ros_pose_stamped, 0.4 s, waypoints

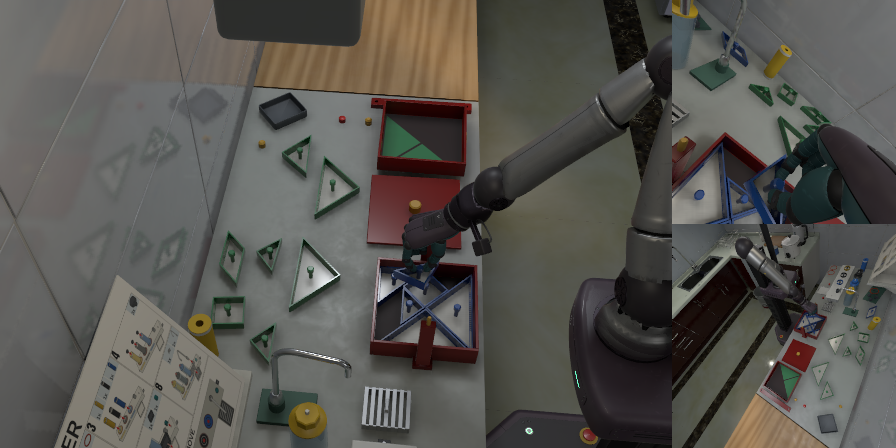R 422 -153 181, 1 0 -100, 100 7 1, 3, tips 16 34 125, 16 60 125, 7 45 63, -10 43 56, -22 42 51. Base. Camera 495 753 1363, 6 -64 -76, -100 -9 0
pose: {position: {x: 0.4223, y: -0.1531, z: 0.1805}, orientation: {x: 0.682, y: 0.732, z: 0.002, w: 0.003}}
gripper: {position: 0.0031}
thumb: {thumb_x: 0.0158, thumb_y: 0.0345, thumb_z: 0.1249}
index: {index_x: 0.0164, index_y: 0.0597, index_z: 0.1252}
middle: {middle_x: 0.0067, middle_y: 0.0454, middle_z: 0.0629}
ring: {ring_x: -0.0101, ring_y: 0.0426, ring_z: 0.0557}
little: {little_x: -0.0220, little_y: 0.0420, little_z: 0.0511}
base: {forward: 0.0000, left: 0.0000, turn_left: 0.000}

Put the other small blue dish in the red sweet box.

pose: {position: {x: 0.3609, y: -0.2252, z: 0.1692}, orientation: {x: 0.796, y: 0.606, z: 0.000, w: 0.001}}
gripper: {position: 0.0000}
thumb: {thumb_x: 0.0167, thumb_y: 0.0434, thumb_z: 0.1225}
index: {index_x: 0.0175, index_y: 0.0513, index_z: 0.1224}
middle: {middle_x: 0.0067, middle_y: 0.0454, middle_z: 0.0628}
ring: {ring_x: -0.0104, ring_y: 0.0420, ring_z: 0.0561}
little: {little_x: -0.0217, little_y: 0.0421, little_z: 0.0513}
base: {forward: -0.0001, left: -0.0002, turn_left: 0.000}
